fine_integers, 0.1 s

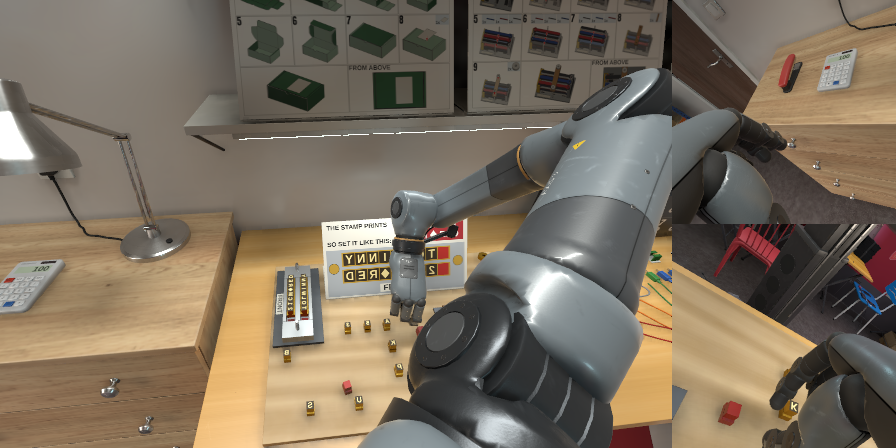R 238 -475 948, 0 0 -100, -51 86 0, 7, tips 17 30 123, 25 63 125, 6 44 75, -13 40 67. L 568 209 1183, 0 0 -100, -100 0 0, 96, tips 17 13 122, 29 -106 123, 6 -107 125, -18 -107 121. Base. Head -51 38. Camera 104 -67 1494, 50 -61 -61, -78 -63 0
23812,-47460,94769,-8286,30291,-43,723,1656,2952,12321,2494,6284,12451,560,4366,7470,-1312,4044,6670,56763,20860,118335,22193,-22229,-1,9600,1685,1264,12196,2906,-10597,12349,560,-10688,12460,-1799,-10703,12099,0,0,0,-8882,6556

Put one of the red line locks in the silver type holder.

22297,-48451,93155,-6019,30824,-42,695,1650,2963,12322,2468,6338,12455,560,4412,7422,-1314,4047,6699,56850,20880,118278,22198,-22226,-13,9600,1684,1262,12196,2906,-10596,12349,560,-10688,12460,-1799,-10703,12098,-5,-1,3,-8856,6556
